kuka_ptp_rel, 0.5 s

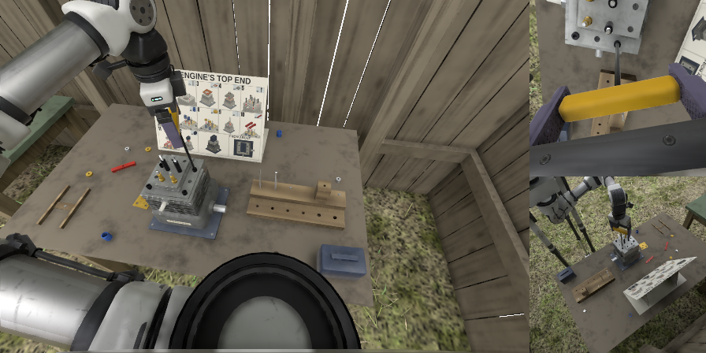R joints -84 104 73 109 70 100 46, 635 197 345, 0 -2 -100, 97 26 0, 99. Torso joints 661. Base. Head 0 54. Camera 243 0 693, 59 0 -81, 0 -100 0

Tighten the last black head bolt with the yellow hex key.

PTP_REL {A1 -0.29, A2 7.95, A3 -2.73, A4 -6.34, A5 -7.62, A6 2.28, A7 -38.11}
GRIP(89.2)
SET_torso({t1 1.3})
